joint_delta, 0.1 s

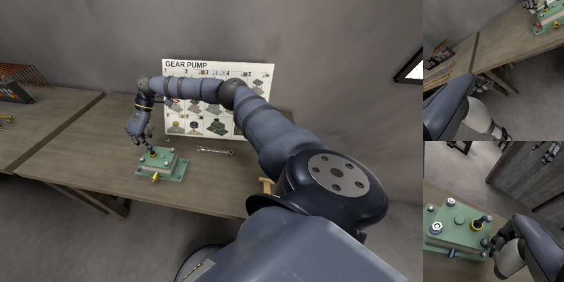R joints 84 30 -88 64 123 -80 -83, 581 -122 964, 1 1 -100, -38 92 0, 0, tips 21 44 80, 17 51 126, 6 43 74, -10 40 66, -22 38 59. L joints 82 101 -68 121 105 -65 -10, 402 400 1093, 0 -1 -100, -87 50 0, 96, tips 15 12 123, 21 -106 124, 4 -106 125, -13 -107 122, -28 -104 102. Torso joints 709. Base. Head -42 48. Camera 111 -49 1419, 50 -45 -74, -67 -74 0

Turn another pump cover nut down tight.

R501550497588495519532500t500500500i500495498m500500500r500500500l500500500 L504515503514506499500500 B501500502
